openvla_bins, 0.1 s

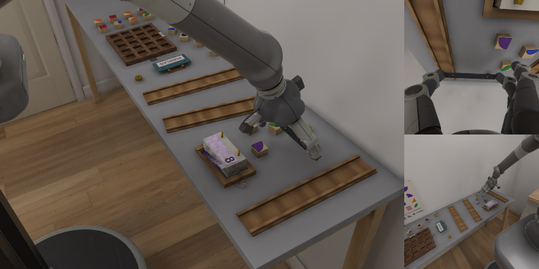R 218 0 926, 42 53 73, -47 -56 68, 114, tips 0 -72 176, 30 95 177, 0 65 179, -30 103 173. Camera 723, -7 -75 -66

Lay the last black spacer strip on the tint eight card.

110 127 131 128 128 128 166 128 128 128 128 128 128 128 128 128 128 127 129
